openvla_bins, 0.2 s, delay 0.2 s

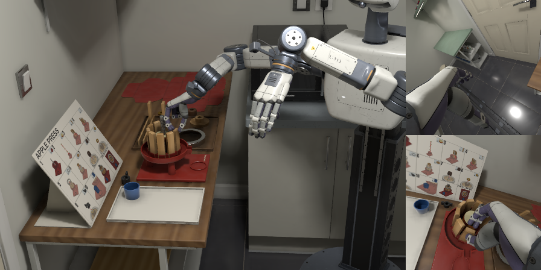R -97 -26 1969, -8 97 24, -90 -17 39, 19, tips 15 30 124, 24 64 125, 6 64 125, -10 40 63, -22 39 57. L 164 -31 1447, 4 89 46, 59 -39 71, 96, tips 15 12 123, 21 -106 124, 4 -106 125, -13 -107 122, -28 -104 102. Base. Camera 1059, -4 -89 -46

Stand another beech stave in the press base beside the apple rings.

126 107 128 128 127 127 61 128 126 128 128 130 128 128 130 128 128 128 129 128 128 128 128 128 128 128 128 128 255 128 128 128 128 128 128 128 128 128 128 128 128 128 128 128 128 128 128
